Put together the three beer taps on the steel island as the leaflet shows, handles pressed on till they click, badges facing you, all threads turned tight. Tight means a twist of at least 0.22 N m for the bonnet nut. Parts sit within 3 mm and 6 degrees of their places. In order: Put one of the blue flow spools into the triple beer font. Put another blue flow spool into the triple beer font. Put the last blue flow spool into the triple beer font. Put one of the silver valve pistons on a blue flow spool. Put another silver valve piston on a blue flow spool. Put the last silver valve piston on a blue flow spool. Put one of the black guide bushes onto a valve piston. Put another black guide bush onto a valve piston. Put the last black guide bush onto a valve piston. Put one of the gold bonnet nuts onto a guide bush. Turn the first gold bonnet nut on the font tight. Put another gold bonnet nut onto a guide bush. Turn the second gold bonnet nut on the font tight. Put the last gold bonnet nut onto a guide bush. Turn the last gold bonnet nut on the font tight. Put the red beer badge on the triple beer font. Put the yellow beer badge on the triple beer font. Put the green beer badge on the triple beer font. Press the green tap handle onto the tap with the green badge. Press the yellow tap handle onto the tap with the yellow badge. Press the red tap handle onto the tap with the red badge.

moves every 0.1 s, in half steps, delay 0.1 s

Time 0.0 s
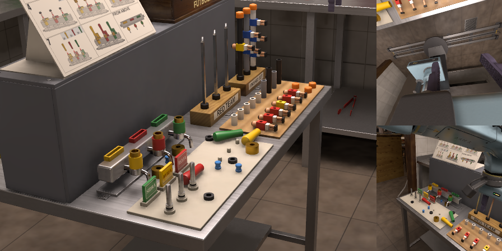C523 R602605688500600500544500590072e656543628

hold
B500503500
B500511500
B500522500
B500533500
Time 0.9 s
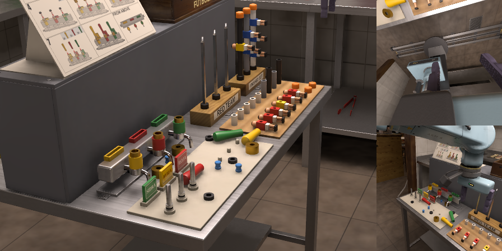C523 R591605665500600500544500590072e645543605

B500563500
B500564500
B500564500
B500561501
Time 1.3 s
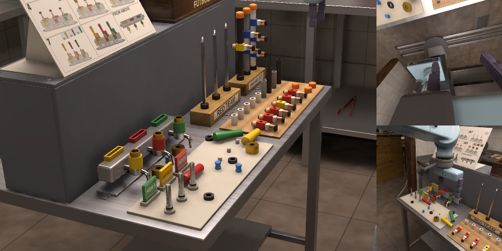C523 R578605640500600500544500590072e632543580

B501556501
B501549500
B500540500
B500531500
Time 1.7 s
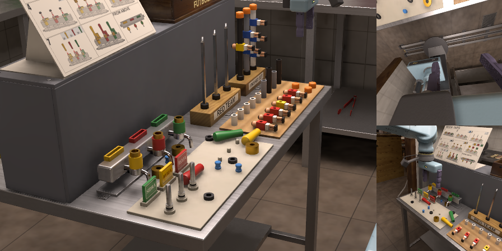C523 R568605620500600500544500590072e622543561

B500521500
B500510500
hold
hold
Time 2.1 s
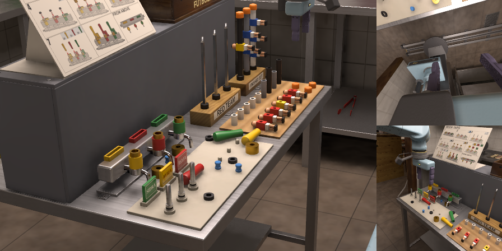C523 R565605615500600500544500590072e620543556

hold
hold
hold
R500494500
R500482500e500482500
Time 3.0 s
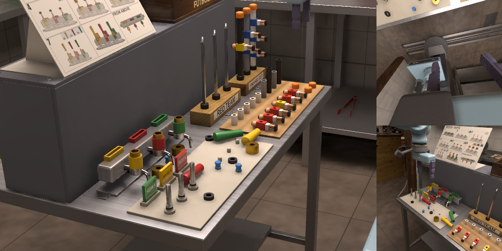C523 R566595616500600500544500590072e620535556

R500458500e500460500
R500462500e500460500
R500462500e500458500
R500466500e500458500
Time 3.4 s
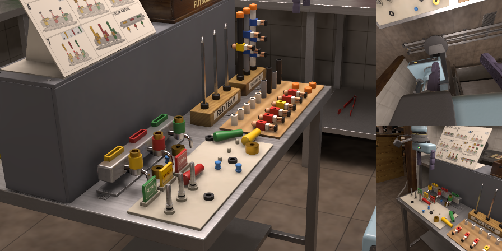C523 R566586616500600500544500590072e620526556

R500478500e500466502
hold
hold
hold
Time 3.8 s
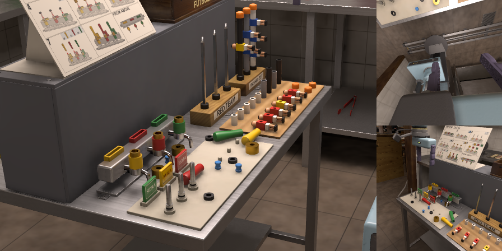C523 R566583616500600500544500590072e620522556

hold
hold
R498488500500500500460
R494486497500500500460
R483522493500500500460
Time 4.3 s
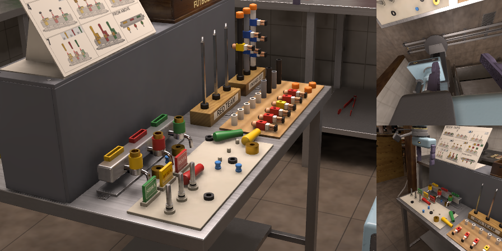C523 R565582616500600500544500590067e620522556

R470568489500500500465
R462592485
R462594483
R462594483
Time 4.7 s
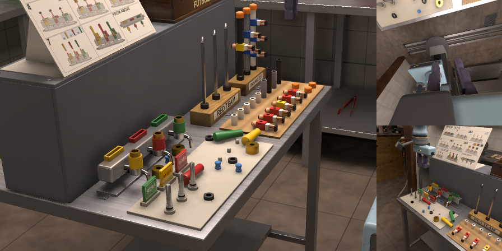C523 R559596613500600500544500590026e615523560

R462596483
R462598483
R462596483
R462596483
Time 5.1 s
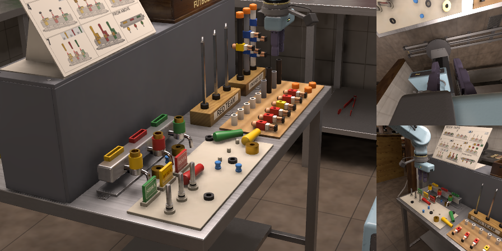C523 R551617609500600500544500590026e606527567

R464594486
R462594485
R462596483
R462596483
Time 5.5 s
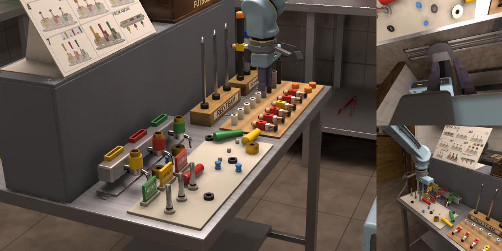C523 R542638606500600500544500590026e593535575

R462596485
R462596485502502500500
R462596485
R466590484
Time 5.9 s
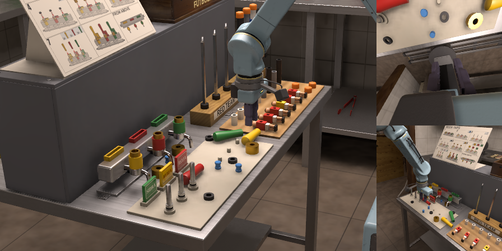C523 R534660602500600500545500589026e578546580

R472582487500500500500
R481564491
R490540496
R498520500
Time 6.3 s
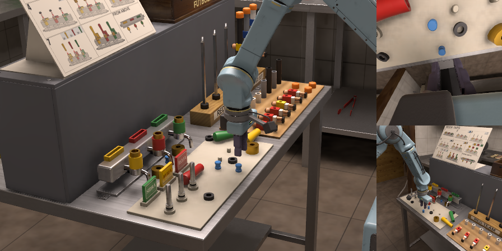C523 R529675600500600500545500589026e568556582

hold
hold
hold
hold
R498512500
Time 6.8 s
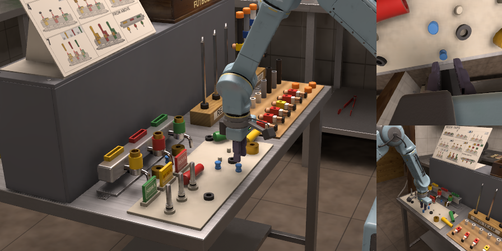C523 R529677600500600500545500589026e568557583

R496524499
R496528499
R498524500
R498514500
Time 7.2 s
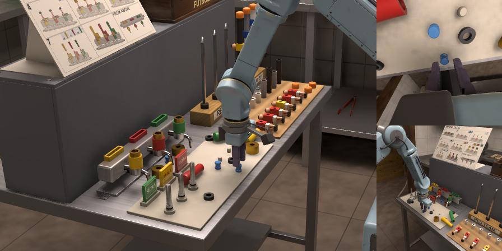C523 R528682600500600500545500589026e565560584

hold
hold
hold
R502500502500500500486
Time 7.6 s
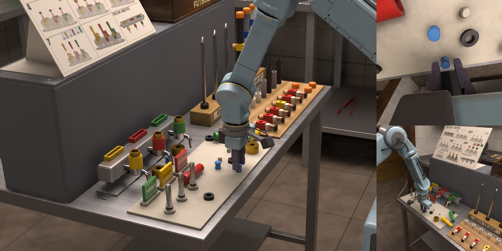C523 R528683600500600500545500589026e565561584

R503500505
R501500504
hold
R500500500500500500494
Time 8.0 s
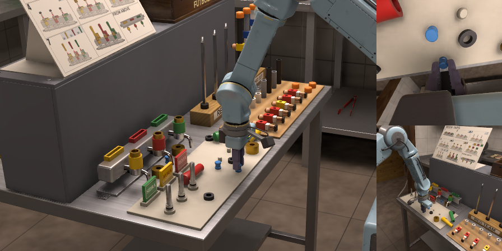C523 R528683601500600500545500589015e565561584

hold
hold
R500486502
R495472507
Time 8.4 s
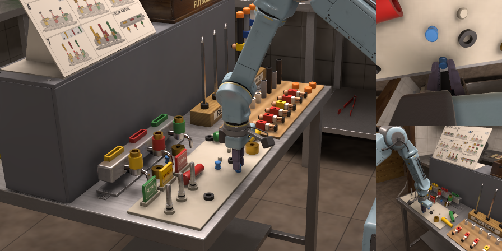C523 R528682601500600500545500589015e566560584

R475464526
R454460545
R441456559
R439454560
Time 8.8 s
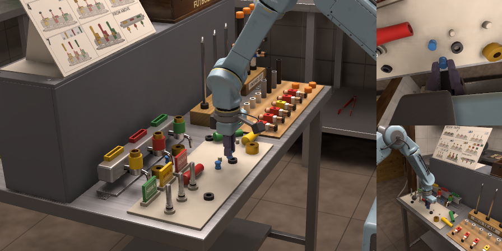C523 R520673609500600500545500589015e567560586

R438456562
R436456564
R438454562
R439456560
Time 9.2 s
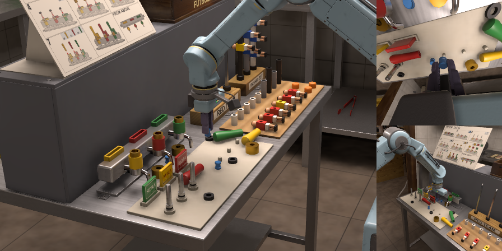C523 R506663623500600500545500589015e565566590

R439458558
R441460557
R446472552
R456490543
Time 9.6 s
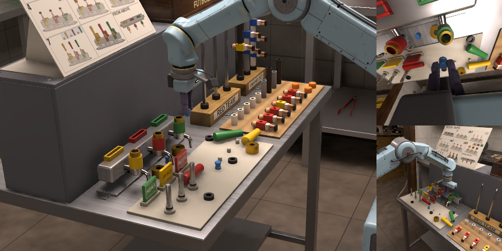C523 R494655635500600500545500589015e559578594

R471510527
R488522512
R497518504
hold
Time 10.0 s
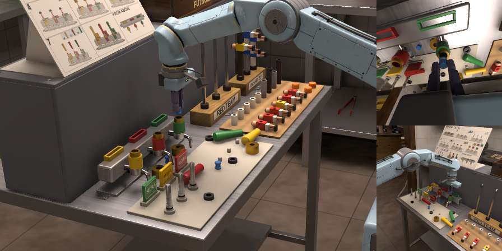C523 R490658639500600500545500589015e556587596

hold
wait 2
R500504500
R500508502
R500512502
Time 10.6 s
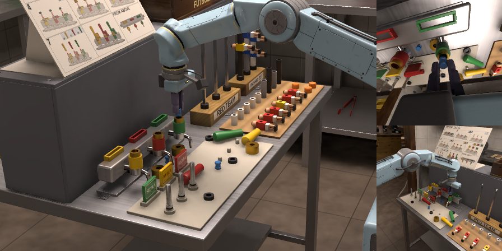C523 R490659639500600500545500589015e556587596

R500512502
R500512500
R500512500
R500512500
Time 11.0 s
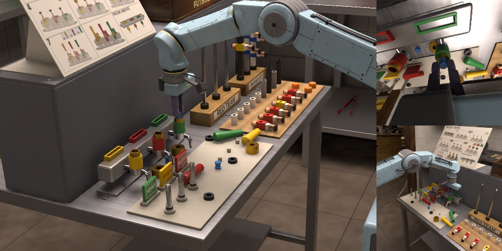C523 R490661640500600500545500589015e556588596

R500510500
hold
hold
hold
R500500500500498500511
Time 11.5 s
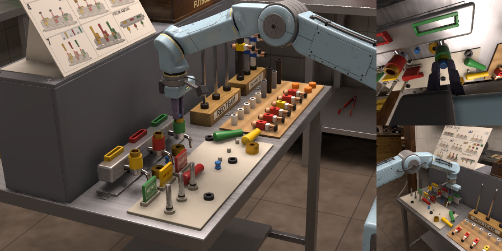C523 R490663639500600500545500589015e556589596

hold
hold
hold
R500492498
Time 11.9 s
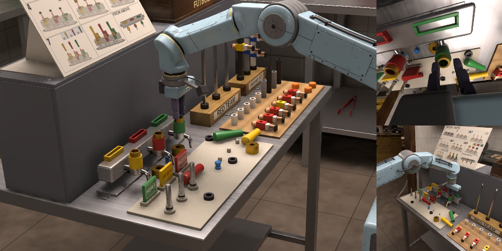C523 R490663639500600500544500590026e556589596

R500478498
R506474487
R524488466
R540502446
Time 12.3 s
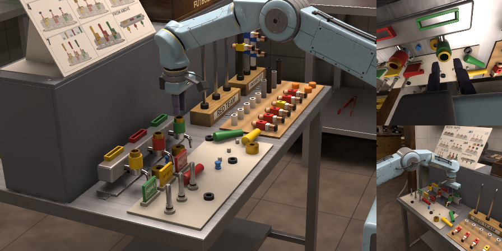C523 R492659636500600500544500590026e558582594

R548516435
R553530430
R556538424e522446477
R558542421e518454477
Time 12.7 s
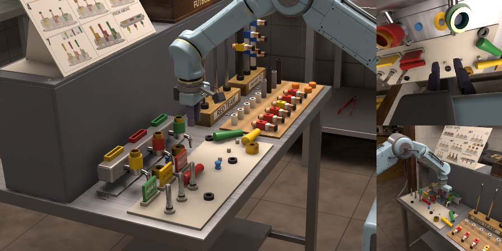C523 R503665621500600500544500590026e563568589

R558542423e513462474
R555540428e506472475
R540538448e499488484
R521534475e493506495
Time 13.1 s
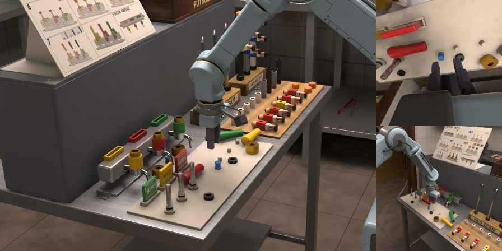C523 R514673606500600500544500590026e564562584

R505524493e494510501
Re496506501
hold
hold
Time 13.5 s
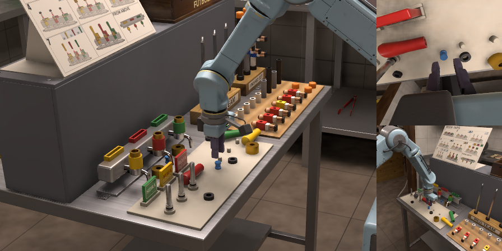C523 R515676605500600500544500590026e563563584

R500514498
R500528498
R500532498
R500524500
